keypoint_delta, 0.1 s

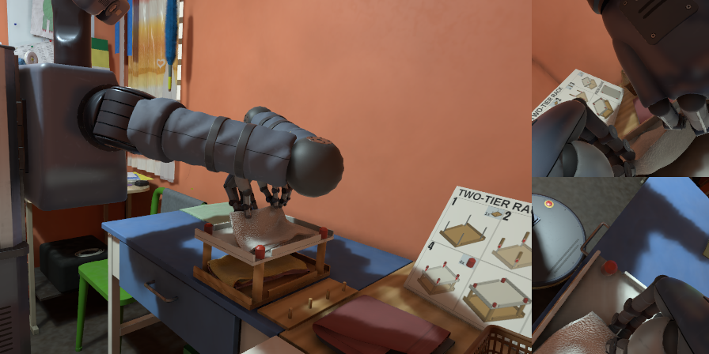R -34 254 889, 29 92 -28, -65 40 65, 0, tips 14 36 125, 22 51 125, 4 51 127, -13 49 123, -28 49 110. L 47 246 980, 28 92 -28, -65 40 65, 0, tips 15 -35 124, 22 -49 125, 4 -46 125, -13 -47 122, -28 -49 109. Base. Camera 432, 1 18 98, 100 -7 0

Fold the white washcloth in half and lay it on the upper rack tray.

R490509508503498497504498496t506545475i497477488m501484491r500498499l500500500 L490512509502498499502498499t505461479i497523488m501511493r500499500l500500500 B500500500
